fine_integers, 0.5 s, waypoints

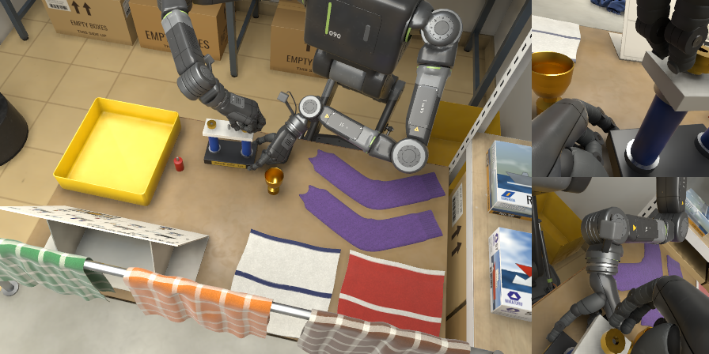R 413 -139 155, -2 3 -100, -50 86 4, 30, tips 15 24 124, 23 69 126, 6 69 125, -10 40 66, -21 39 59. L 405 -122 18, 30 -70 -64, -92 -39 0, 50, tips 15 -3 124, 15 -91 125, 6 -45 63, -10 -43 56, -22 -41 51. Base. Camera 1099 304 1173, -47 -26 -84, -50 87 1
41304,-13903,15458,8126,-30204,-596,3034,1507,2389,12436,2336,6902,12570,635,6944,12528,-967,3984,6621,-2093,3935,5917,40469,-12205,1847,20779,-13710,9722,5044,1499,-251,12450,1527,-9085,12516,639,-4505,6285,-1003,-4309,5585,-2200,-4145,5082,0,0,0

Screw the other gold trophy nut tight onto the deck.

41309,-13984,15366,8094,-30209,-573,1823,1518,2666,12444,2352,6357,12497,634,6006,12533,-969,3985,6622,-2148,3932,5846,40487,-12189,1857,20929,-13637,9694,3544,1739,-3756,12052,1803,-5412,12017,639,-4507,6275,-1015,-4332,5574,-2169,-4144,5074,-31,27,2
